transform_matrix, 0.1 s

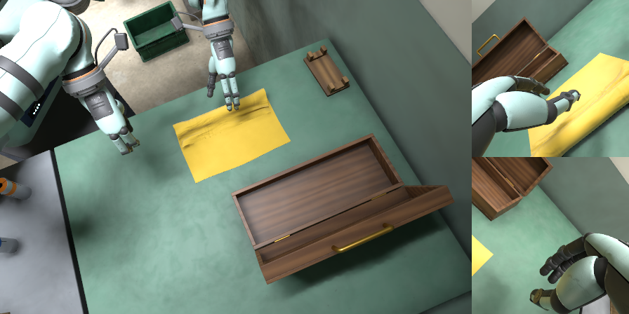R 486 -80 167, 0 0 -100, 63 -78 0, 18, tips 13 24 104, 18 55 105, 3 55 105. L 596 111 68, 1 -22 -98, -63 75 -18, 33, tips 51 -47 94, 22 -94 101, 6 -91 108. Base. Camera 796 -227 700, -19 28 -94, 95 31 -10
right matrix: 0.778 0.628 0.000 0.486 0.628 -0.778 -0.001 -0.080 -0.001 0.001 -1.000 0.167; gripper: 0.018; thumb: 0.013 0.024 0.104; index: 0.018 0.055 0.105; middle: 0.003 0.055 0.105
left matrix: -0.772 -0.635 0.011 0.596 -0.621 0.752 -0.219 0.111 0.131 -0.176 -0.976 0.068; gripper: 0.033; thumb: 0.051 -0.047 0.094; index: 0.022 -0.094 0.101; middle: 0.006 -0.091 0.108
base: 0.000 0.000 0.000

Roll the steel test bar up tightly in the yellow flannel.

right thumb: 0.013 0.023 0.105
left matrix: -0.772 -0.635 0.011 0.596 -0.621 0.752 -0.219 0.112 0.131 -0.176 -0.976 0.068; gripper: 0.022; thumb: 0.047 -0.087 0.062; index: 0.022 -0.116 0.086; middle: 0.004 -0.128 0.087
